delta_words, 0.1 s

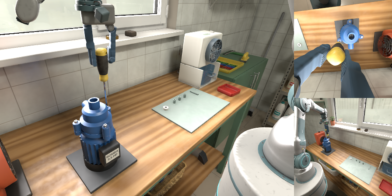R -144 169 501, 0 100 1, -93 0 -36, 33. Base. Camera 539, 2 50 86, 100 -3 0

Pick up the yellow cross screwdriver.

R left 1 away 2 cw 3 close 33 B500500500
